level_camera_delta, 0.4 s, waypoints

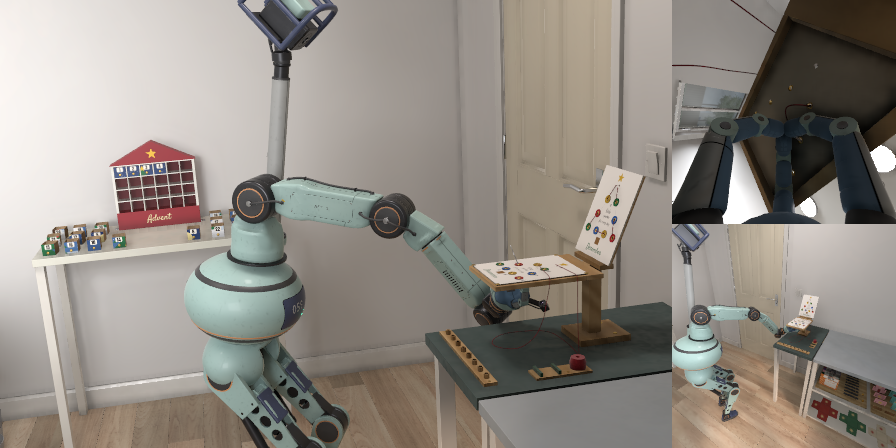R 379 554 1685, 13 -62 -77, -11 -78 61, 1, tips 0 -8 133, 8 4 133, -7 4 132. Base. Camera 1517, -2 24 97, 100 7 0

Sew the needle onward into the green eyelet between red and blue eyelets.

R500504502500500500512t500494500i504504500m495503500 B500500500
